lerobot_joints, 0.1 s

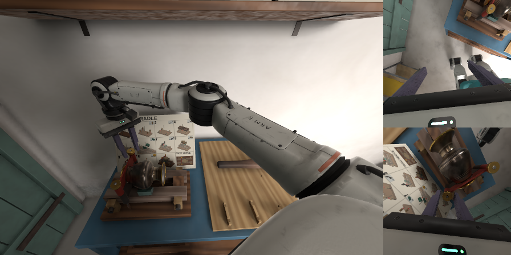R joints 96 2 -96 44 -81 90 -155, 594 -42 217, 0 0 -100, -30 95 0, 41. L joints 120 60 -86 128 -59 104 -107, 300 230 348, 0 0 -100, 0 -100 0, 128. Torso joints 353. Base. Head -33 35. Camera 144 -48 599, 68 -45 -58, -54 -84 0
{"right_j1.pos": 96.4, "right_j2.pos": 1.5, "right_j3.pos": -96.1, "right_j4.pos": 44.0, "right_j5.pos": -81.1, "right_j6.pos": 90.5, "right_j7.pos": -155.5, "right_grip.pos": 32, "left_j1.pos": 120.4, "left_j2.pos": 60.3, "left_j3.pos": -85.9, "left_j4.pos": 128.4, "left_j5.pos": -58.5, "left_j6.pos": 103.7, "left_j7.pos": -107.4, "left_grip.pos": 100, "t1.pos": 353.0, "forward.pos": 0.0, "left.pos": 0.0, "turn_left.pos": 0.0, "pan.pos": -33.0, "tilt.pos": 35.2}

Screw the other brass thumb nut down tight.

{"right_j1.pos": 96.3, "right_j2.pos": 1.5, "right_j3.pos": -96.0, "right_j4.pos": 43.8, "right_j5.pos": -81.2, "right_j6.pos": 90.5, "right_j7.pos": -156.1, "right_grip.pos": 1, "left_j1.pos": 120.4, "left_j2.pos": 60.3, "left_j3.pos": -85.9, "left_j4.pos": 128.4, "left_j5.pos": -58.5, "left_j6.pos": 103.7, "left_j7.pos": -107.4, "left_grip.pos": 100, "t1.pos": 353.0, "forward.pos": 0.0, "left.pos": 0.0, "turn_left.pos": 0.0, "pan.pos": -33.0, "tilt.pos": 35.2}
